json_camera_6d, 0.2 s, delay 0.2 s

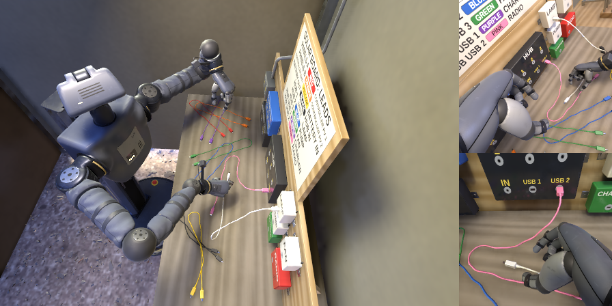R -25 131 1164, 11 -9 99, 97 23 -9, 24, tips 15 19 124, 15 74 125, 6 43 74, -10 40 66, -21 39 59. L -41 -203 1045, -20 71 68, -80 -51 30, 24, tips 15 -20 125, 16 -74 126, 6 -44 74, -10 -41 66, -21 -39 60. Base. Camera 1116, 5 -56 -83
{"right": {"position": [-0.025, 0.131, 1.164], "rotation": [0.219, -0.970, -0.109, 0.970, 0.229, -0.088], "gripper": 0.024, "thumb": [0.015, 0.019, 0.124], "index": [0.015, 0.074, 0.125], "middle": [0.006, 0.043, 0.074], "ring": [-0.010, 0.040, 0.066], "little": [-0.021, 0.039, 0.059]}, "left": {"position": [-0.041, -0.203, 1.045], "rotation": [-0.561, 0.483, -0.672, -0.803, -0.515, 0.301], "gripper": 0.024, "thumb": [0.015, -0.020, 0.125], "index": [0.016, -0.074, 0.126], "middle": [0.006, -0.044, 0.074], "ring": [-0.010, -0.041, 0.066], "little": [-0.021, -0.039, 0.060]}, "base": [0.000, 0.000, 0.000]}

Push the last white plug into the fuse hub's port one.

{"right": {"position": [-0.011, 0.129, 1.196], "rotation": [0.220, -0.968, -0.125, 0.968, 0.232, -0.098], "gripper": 0.024, "thumb": [0.015, 0.020, 0.124], "index": [0.016, 0.074, 0.125], "middle": [0.006, 0.044, 0.074], "ring": [-0.010, 0.040, 0.066], "little": [-0.021, 0.039, 0.059]}, "left": {"position": [-0.041, -0.203, 1.045], "rotation": [-0.562, 0.482, -0.672, -0.803, -0.515, 0.301], "gripper": 0.024, "thumb": [0.015, -0.019, 0.125], "index": [0.016, -0.074, 0.126], "middle": [0.006, -0.044, 0.074], "ring": [-0.010, -0.041, 0.065], "little": [-0.021, -0.039, 0.060]}, "base": [0.000, 0.000, 0.000]}
